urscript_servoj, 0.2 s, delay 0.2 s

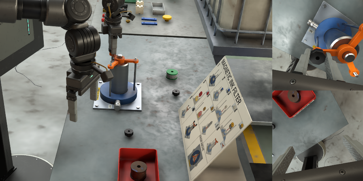R joints 132 24 -129 89 -72 38 148, 563 -266 283, 0 0 -100, 0 -100 0, 110. L joints 129 41 -119 134 -69 19 -141, 403 271 196, 0 0 -100, 64 -77 0, 33. Torso joints 661. Base. Camera 1039 -1116 947, -30 80 -53, 92 38 5
servoj([2.3068, 0.4158, -2.2552, 1.5542, -1.2495, 0.6671, 2.5843]) # right
rq_move(0) # right
servoj([2.2480, 0.7117, -2.0689, 2.3318, -1.2066, 0.3401, -2.4598]) # left
rq_move(180) # left
set_torso([0.661])
set_base([0.000, 0.000, 0.0000])

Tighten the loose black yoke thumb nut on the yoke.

servoj([2.2471, 0.7118, -2.0684, 2.3310, -1.2072, 0.3399, -2.4657]) # left
rq_move(154) # left
set_base([0.000, 0.000, -0.0002])
